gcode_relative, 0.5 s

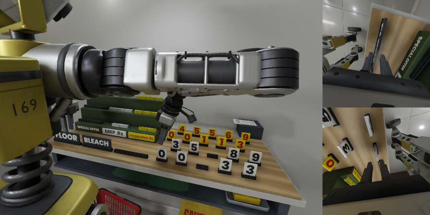R 256 -294 106, 4 25 -97, -98 18 0, 22. L 329 157 93, 0 0 -100, 98 -17 0, 22. Base. Camera -298 -344 399, 96 10 -28, 11 -99 2

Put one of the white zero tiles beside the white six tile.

T1 G91 G1 X-4.1 Y-2.8 Z-10.7 A0.7 B0.1 C0.0 S21.7
